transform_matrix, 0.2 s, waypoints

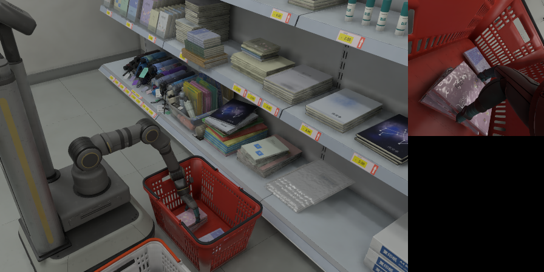R 450 -136 63, -7 -3 -100, 1 -100 2, 81, tips 12 -9 104, 18 88 105, 3 87 105. Base. Camera -274 -1176 1378, 50 66 -56, 79 -61 0
matrix: 0.998 0.010 -0.068 0.450 0.008 -1.000 -0.025 -0.136 -0.069 0.025 -0.997 0.063; gripper: 0.081; thumb: 0.012 -0.009 0.104; index: 0.018 0.088 0.105; middle: 0.003 0.087 0.105
base: 0.000 0.000 0.000

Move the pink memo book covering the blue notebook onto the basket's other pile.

matrix: 0.998 0.006 -0.064 0.450 0.004 -1.000 -0.026 -0.136 -0.064 0.025 -0.998 0.058; gripper: 0.069; thumb: 0.012 0.015 0.107; index: 0.017 0.074 0.108; middle: 0.003 0.075 0.105
